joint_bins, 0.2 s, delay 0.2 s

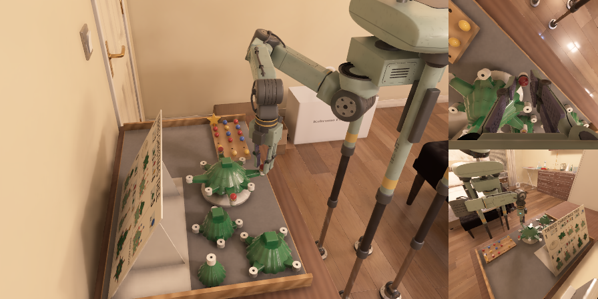R joints 51 106 -77 132 111 -88 38, 546 109 102, 0 0 -100, -70 72 0, 26. Torso joints 598. Base. Camera 798 901 756, -13 -80 -59, -99 16 0

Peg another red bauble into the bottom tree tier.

130 131 137 124 136 122 124 65 128 128 128 128
